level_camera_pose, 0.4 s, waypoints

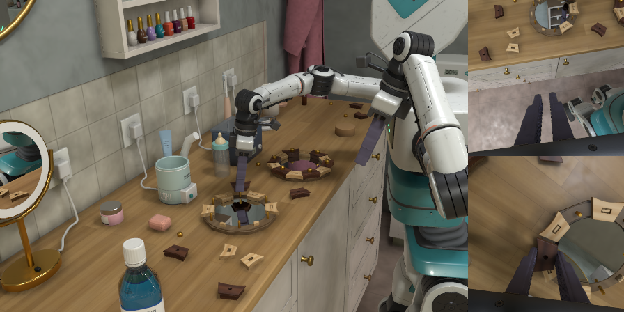R -15 658 1326, -14 99 0, -2 0 -100, 33. L 265 446 1006, -29 94 16, 48 0 88, 14. Base. Camera 715, -2 39 92, 100 5 0
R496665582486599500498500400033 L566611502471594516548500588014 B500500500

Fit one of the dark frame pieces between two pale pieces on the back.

R496669582486599500498500400025
